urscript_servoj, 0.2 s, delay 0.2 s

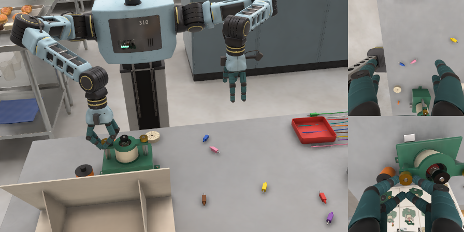R joints 114 27 -123 92 -77 64 153, 538 -125 150, 17 -1 -99, 9 100 0, 21, tips 18 -19 131, 19 19 131, -19 6 127, -19 -7 127. L joints 134 75 -124 115 -76 93 38, 409 331 236, 0 0 -100, 100 0 0, 112, tips 19 66 131, 19 -66 131, -19 -66 131, -19 66 131. Torso joints 689. Base. Camera 1477 76 885, -82 3 -57, 8 99 -6
servoj([1.9929, 0.4787, -2.1503, 1.6089, -1.3523, 1.1215, 2.6767]) # right
rq_move(206) # right
set_thumb([0.018, -0.019, 0.131]) # right
set_index([0.019, 0.019, 0.131]) # right
set_middle([-0.019, 0.006, 0.127]) # right
set_ring([-0.019, -0.007, 0.127]) # right
servoj([2.3469, 1.3008, -2.1683, 2.0126, -1.3321, 1.6302, 0.6586]) # left
rq_move(0) # left
set_thumb([0.019, 0.066, 0.131]) # left
set_index([0.019, -0.066, 0.131]) # left
set_middle([-0.019, -0.066, 0.131]) # left
set_ring([-0.019, 0.066, 0.131]) # left
set_torso([0.689])
set_base([0.000, 0.000, 0.0000])

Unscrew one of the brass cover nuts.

servoj([1.9537, 0.5210, -2.0967, 1.6136, -1.3506, 1.1089, 2.2483]) # right
rq_move(242) # right
set_thumb([0.018, -0.003, 0.125]) # right
set_index([0.019, -0.007, 0.120]) # right
set_middle([-0.019, -0.005, 0.122]) # right
set_ring([-0.019, 0.005, 0.122]) # right
set_base([0.000, 0.000, 0.0001])
